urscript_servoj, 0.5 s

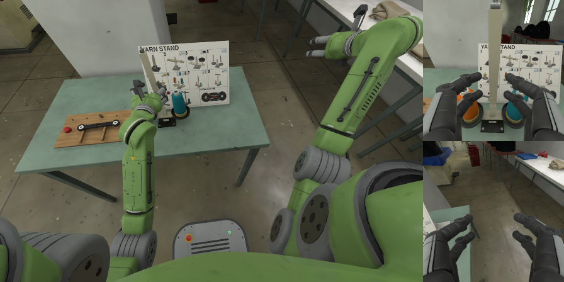R joints 34 1 89 48 49 -99 105, 622 -470 351, 83 -18 -53, -21 -98 1, 71, tips 19 -43 146, 18 44 146, -18 44 147, -18 -44 147. L joints -9 -33 65 96 5 -62 115, 612 153 247, 97 0 -24, 0 -100 -1, 41, tips 18 28 147, 18 -29 147, -18 -28 147, -18 27 146. Torso joints 587. Base. Camera 101 -9 659, 53 -6 -85, -12 -99 0
servoj([0.5970, 0.0140, 1.5601, 0.8349, 0.8515, -1.7199, 1.8371]) # right
rq_move(111) # right
set_thumb([0.019, -0.043, 0.146]) # right
set_index([0.018, 0.044, 0.146]) # right
set_middle([-0.018, 0.044, 0.147]) # right
set_ring([-0.018, -0.044, 0.147]) # right
servoj([-0.1546, -0.5767, 1.1348, 1.6779, 0.0953, -1.0743, 2.0119]) # left
rq_move(173) # left
set_thumb([0.018, 0.028, 0.147]) # left
set_index([0.018, -0.029, 0.147]) # left
set_middle([-0.018, -0.028, 0.147]) # left
set_ring([-0.018, 0.027, 0.146]) # left
set_torso([0.587])
set_base([0.000, 0.000, 0.0000])

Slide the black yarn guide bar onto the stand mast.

servoj([0.5970, 0.0012, 1.5614, 0.8416, 0.8491, -1.7139, 1.8329]) # right
servoj([-0.1565, -0.5809, 1.1306, 1.6747, 0.0873, -1.0610, 2.0124]) # left
set_index([0.018, -0.028, 0.147]) # left
set_torso([0.597])
set_base([0.000, 0.000, 0.0001])
